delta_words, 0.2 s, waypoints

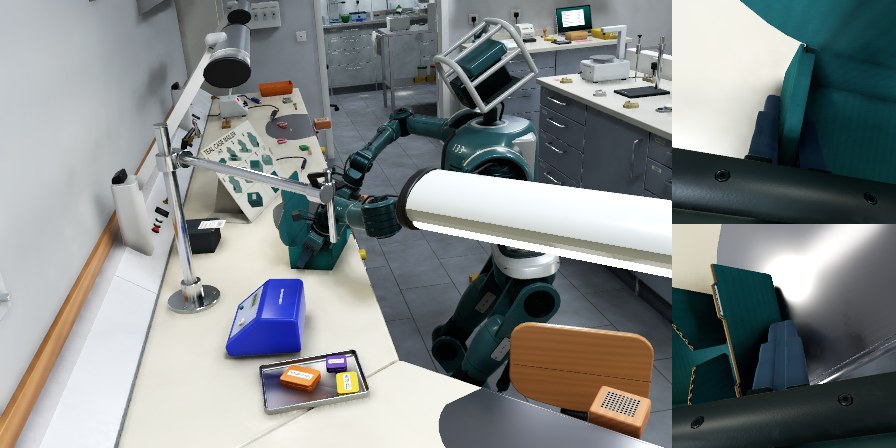R -75 793 1924, -49 87 -6, 26 22 94, 0. L -167 817 1672, -53 84 13, 24 1 97, 10. Base. Camera 1715, -3 39 92, 100 8 0

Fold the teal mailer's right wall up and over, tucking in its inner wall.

R left 5 up 18 near 12 tipaway 5 tipright 1 open 1 L down 8 away 1 tipleft 1 close 1 B500500500
